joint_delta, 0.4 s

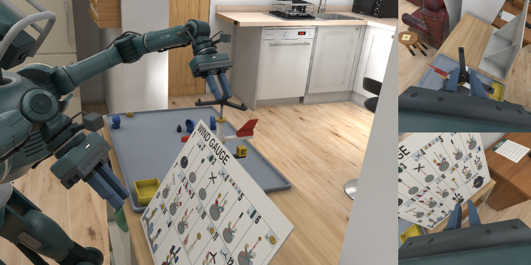R joints 141 82 -106 133 -98 90 58, 403 -341 1046, 66 -12 -74, -17 -98 0, 16. L joints 114 34 -91 72 -63 67 -16, 605 105 1096, 39 -56 -73, -82 -57 0, 25. Torso joints 267. Base. Camera 540 -933 1450, 0 91 -41, 100 2 4

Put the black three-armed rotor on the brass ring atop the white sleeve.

L475520492541483466508475
